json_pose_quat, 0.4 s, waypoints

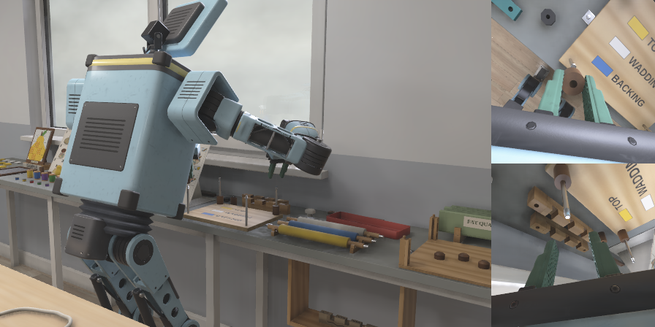R 505 -212 932, 25 43 -87, -85 52 2, 40. L 304 65 932, 24 11 -97, 46 -89 1, 25. Base. Camera -1097 -1169 1274, 81 56 -16, 57 -82 1
{"right": {"position": [0.505, -0.212, 0.932], "rotation": [0.221, -0.471, 0.844, 0.132], "gripper": 0.040}, "left": {"position": [0.304, 0.065, 0.932], "rotation": [0.028, -0.962, -0.237, -0.129], "gripper": 0.025}, "base": [0.000, 0.000, 0.000]}

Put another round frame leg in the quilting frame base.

{"right": {"rotation": [0.220, -0.470, 0.844, 0.134]}, "left": {"position": [0.313, 0.070, 0.927], "rotation": [0.027, -0.963, -0.234, -0.129], "gripper": 0.000}}
